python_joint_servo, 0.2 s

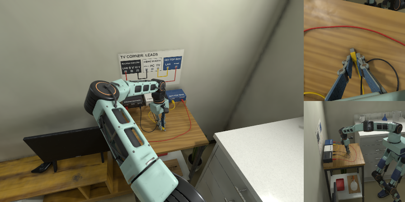R joints -9 72 -67 91 60 69 104, 453 -289 24, -17 -3 -98, -11 99 -1, 14. Torso joints 350. Base. Camera -8 88 698, 65 -43 -63, -55 -84 0
arm.servo_j([-0.163, 1.262, -1.167, 1.580, 1.056, 1.210, 1.810])
arm.gripper.move(0.014)
torso.move(0.350)
base.move(0.000, 0.000, 0.000)

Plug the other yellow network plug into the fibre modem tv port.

arm.servo_j([-0.143, 1.243, -1.172, 1.577, 1.034, 1.207, 1.745])
arm.gripper.move(0.000)
